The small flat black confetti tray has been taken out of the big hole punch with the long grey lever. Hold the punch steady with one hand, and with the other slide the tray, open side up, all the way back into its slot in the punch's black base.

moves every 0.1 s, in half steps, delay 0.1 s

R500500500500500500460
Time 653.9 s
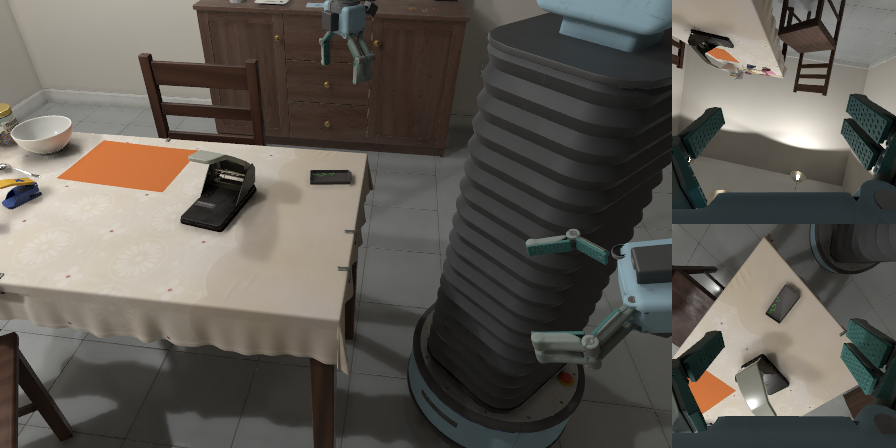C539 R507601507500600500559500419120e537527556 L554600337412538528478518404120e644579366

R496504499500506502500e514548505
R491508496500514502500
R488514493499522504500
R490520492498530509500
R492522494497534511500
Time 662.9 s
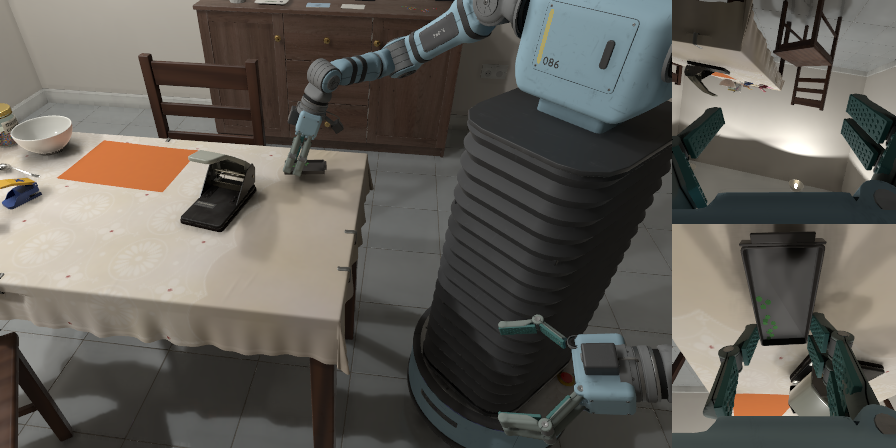C539 R476658504466594495502495400054e545605543 L554638336412538528478518404120e644616366

R505496478500506502500 L492500508498502500464
R508490452502510501500 L482500517496506501500
R512484425503516503500 L470498528494510501500
R513480408502518501500 L460498537494512501500
R513478398502522501500 L454498545494514501500
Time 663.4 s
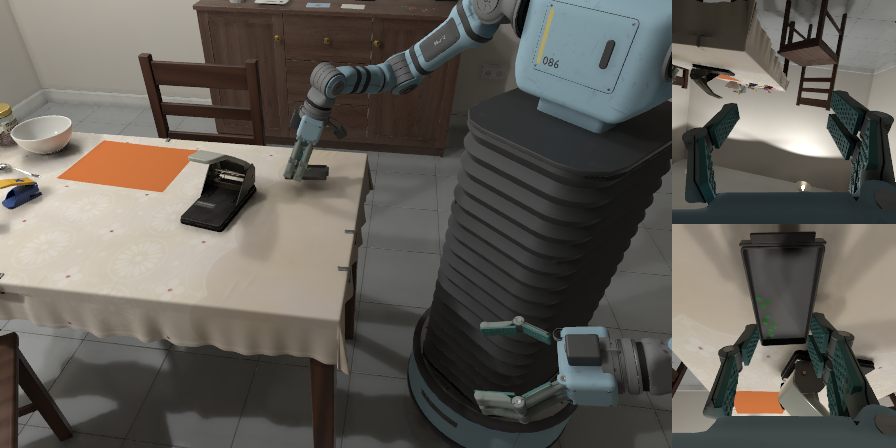C539 R478655493464593499493497400054e544612534 L550638341413538531473515405087e641617367

R510478396502522501500 L452498547494516501500
R510476396502522500500 L455496549492516500500
R510474396502524500500 L455494551492516500500
R510474396500524498500 L456494555494516500500
R511474398500524498500 L456494555494516501500
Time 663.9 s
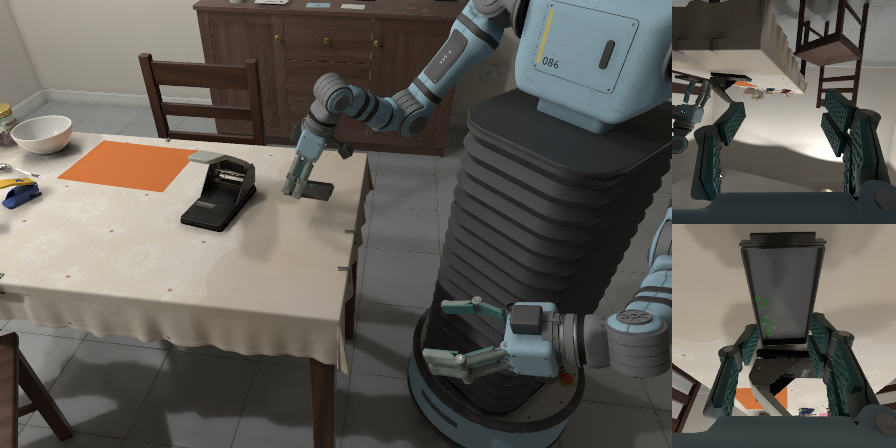C539 R481649464466594509471499404054e544621490 L536637355418540541459509409084e627618373

R511474400499522496500 L460494554494516501500
R513472398499524496500 L461494556494516500500
R515474399497524495500 L463494557494516500500
R517474399494524493500 L464492559494516500500
R518474400492522494500 L466494560494516500500
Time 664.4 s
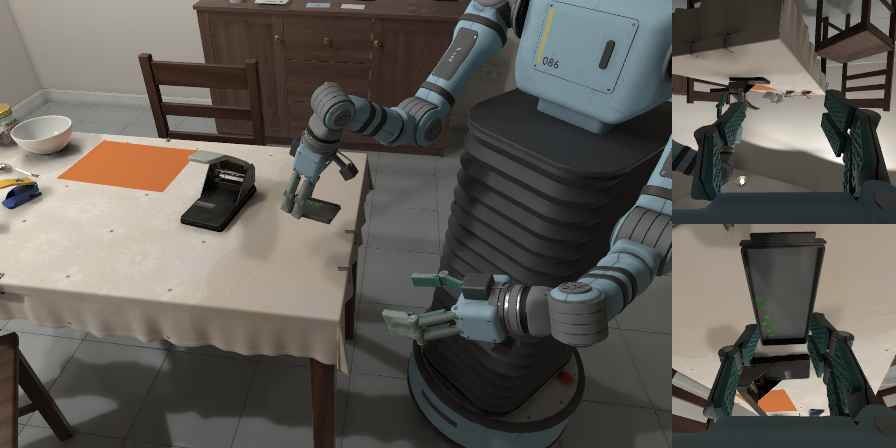C539 R485642438474595516451501413054e544609463 L526635370424542550446504416084e616617379

R520472400490522492500 L466494560494516500500
R522472399490522492500 L470494559493516498500
R523472403489522490500 L475494556495516497500
R518476417488518493500 L483494546496512499500
R515480436488512495500 L488496532498508499500
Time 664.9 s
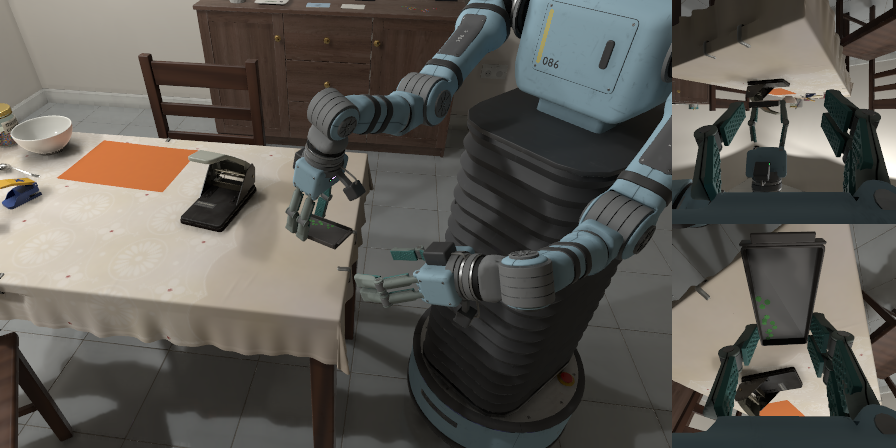C539 R490635413483597514435500424054e541588448 L519634384432546557436500423084e607614386

R506490467491506496500 L494498516
L498498507500502500500
R498502500498502499500
hold
hold
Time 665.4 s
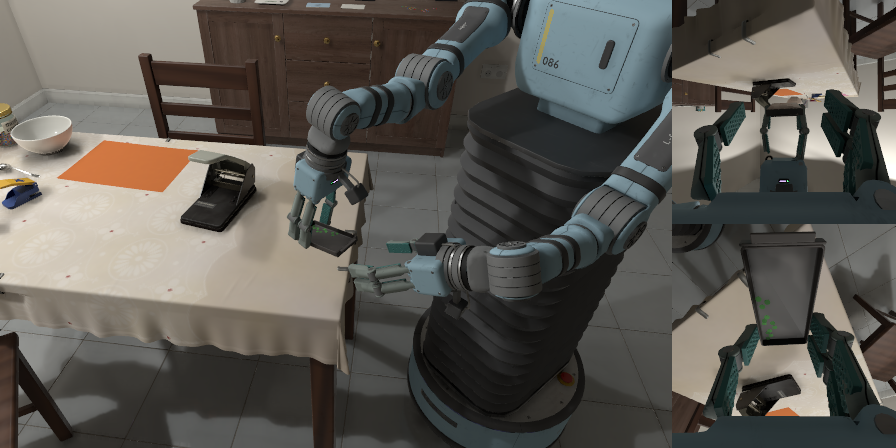C539 R491634409485598511433498426054e540583447 L518634386433546558434500425084e606614387

hold
hold
hold
L483500515
L466502529
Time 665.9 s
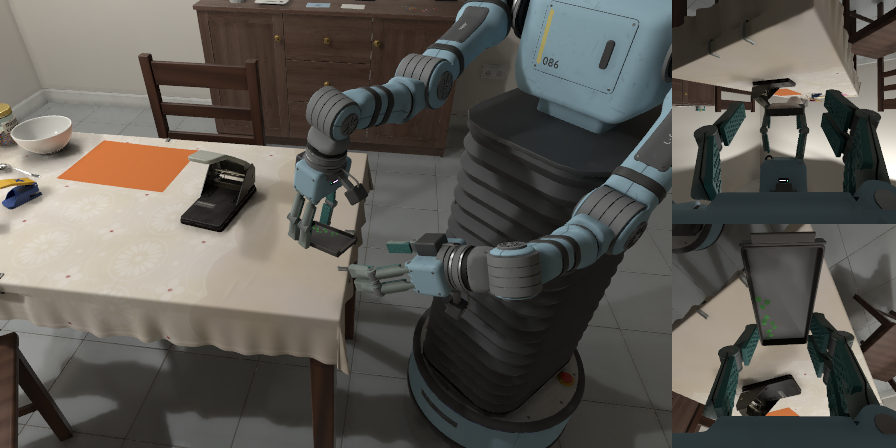C539 R491634409485598511433498426054e540583447 L518634386433546558434500424084e606614387

L455502541
L453502543
L458502538498500500500
L467502531
L474502521
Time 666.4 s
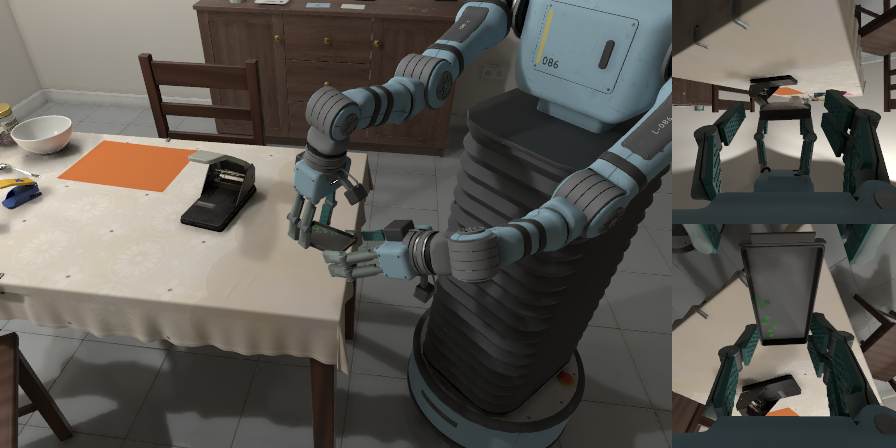C539 R491634409485598511433498426054e540583447 L506635396434546559434500425084e597609392

L483502515
L492500508
hold
hold
L500502500500500500467
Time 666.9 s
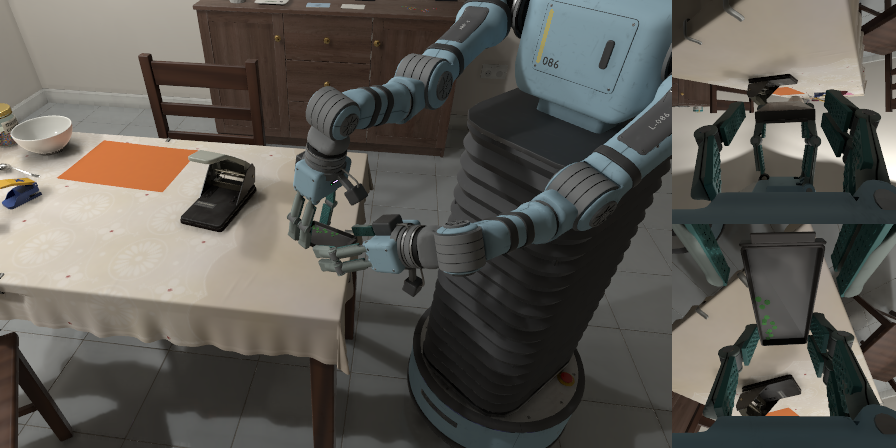C539 R491634409485598511433498426054e540583447 L504635398433546558434500425084e595607393

hold
L500500500
hold
hold
L502500501500500500494
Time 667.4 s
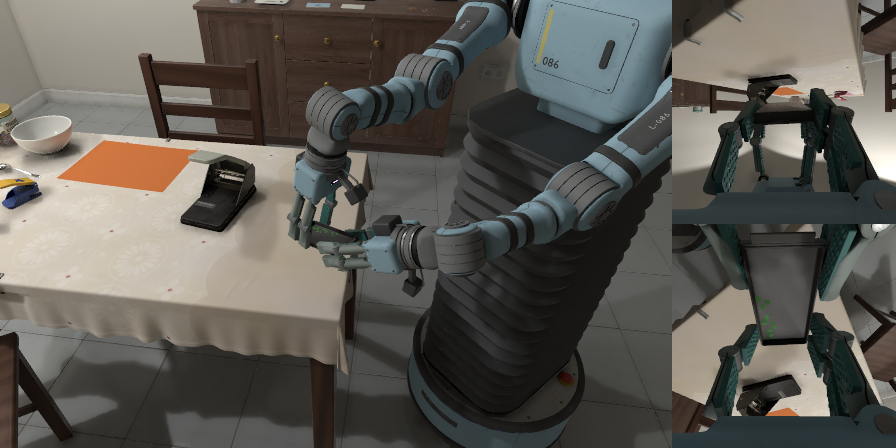C539 R491634409485598511433499426054e540583447 L504635398433546558434500425055e595607393

hold
hold
hold
R500500500500500500526
L500498500
L500498500
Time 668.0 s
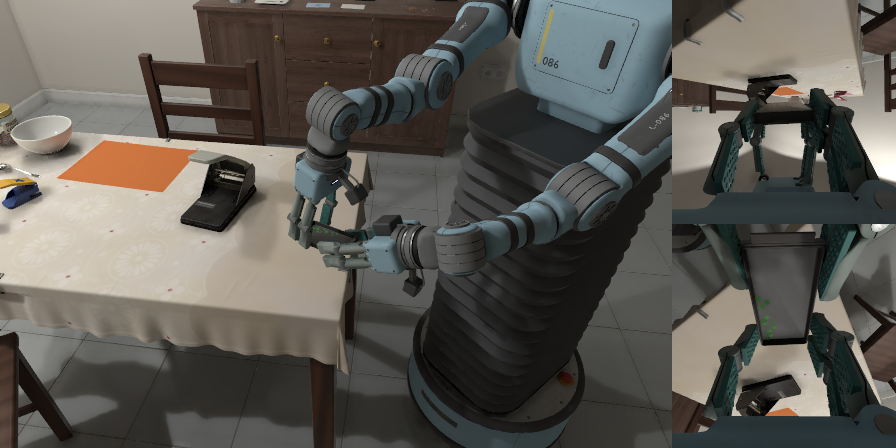C539 R491634409485598511433499426064e540583447 L504635399433546558434500425055e595607393

hold
hold
hold
R495488505
R485466514500500502500
R471466530506494509500 L505500495
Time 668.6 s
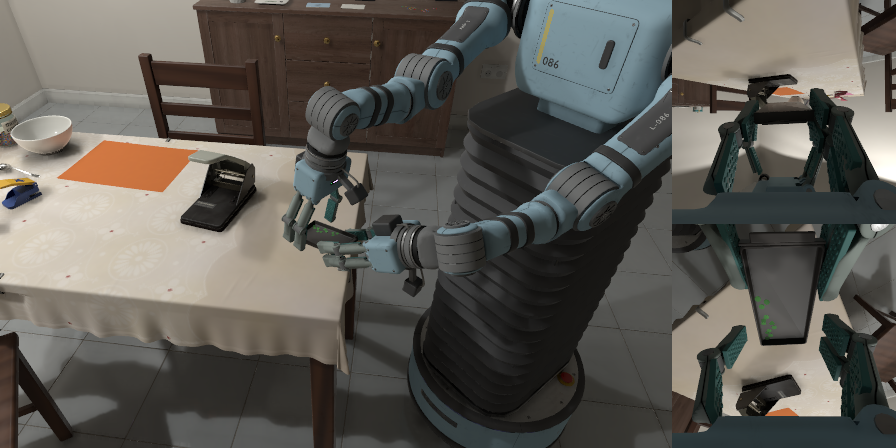C539 R490632410485598511433498426080e540582447 L504635398433546558434500425055e595607393

R455490549517488516500 L515500488
R448514563525486525500 L526500479
R448524569528484528500 L534498473
R452528570528484528476 L542496469502502500500
R455528567529486526500 L546490470502502501500
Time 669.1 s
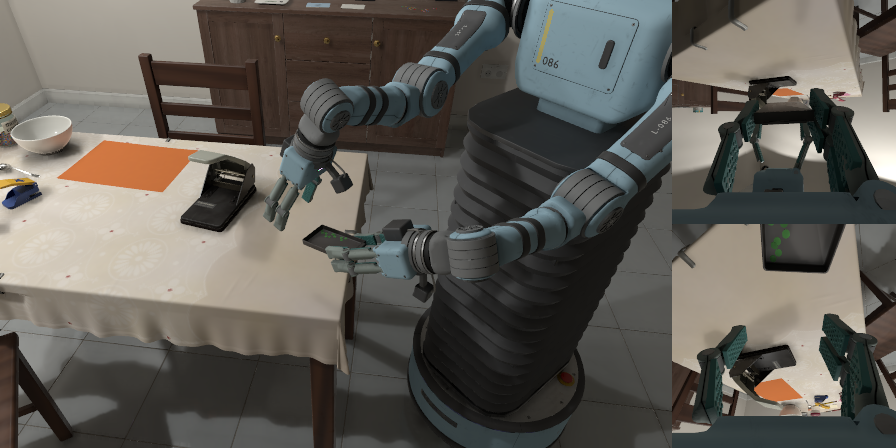C539 R480631422469593522441500420080e540590450 L508635394433547558435499424055e599610392

R459526566531486525500 L548488471502504501500
R463524565531484525500 L549484473502504501500
R465524565531484523500 L549480473503504503500
R468520562533484523500 L549476475503504503500
R471516557532482521500 L550474477505504503500
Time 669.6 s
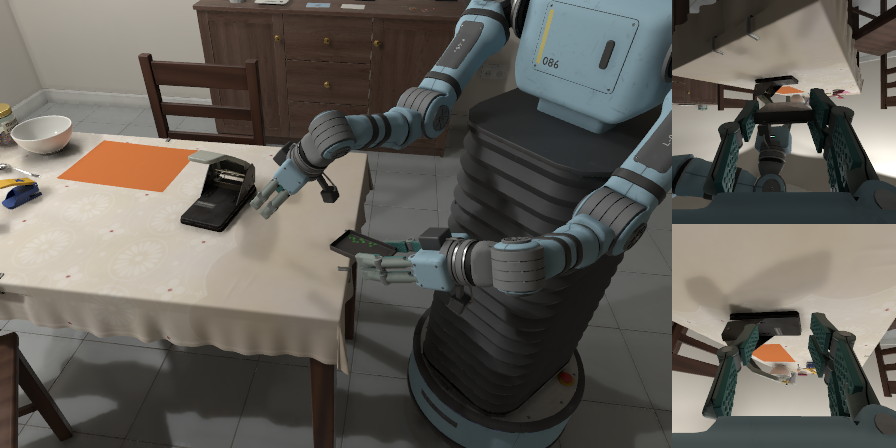C539 R469639440446575539452511413056e545605458 L522631386433545559433499426055e609616386

R475514554534482520500 L552474478505506503500
R478512551534482518500 L550476479
R479508549534480518500 L548476477505504503500
R480506544533480516500 L548474477505506503500
R482504542533480514500 L550472477
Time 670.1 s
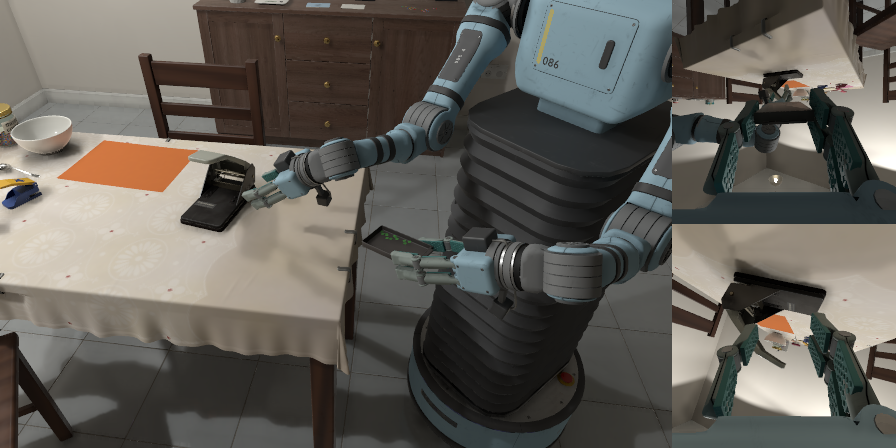C539 R463641453429552547463529412056e550615465 L535625380434542563431500427055e619618379

R485502537534480512500 L550474479503504503500
R488500534534480512500 L550474479503504503500
R487498530534480512500 L550474477505506503500
R489498528534478510500 L550474477
R489496523533480508500 L550474477505504503500
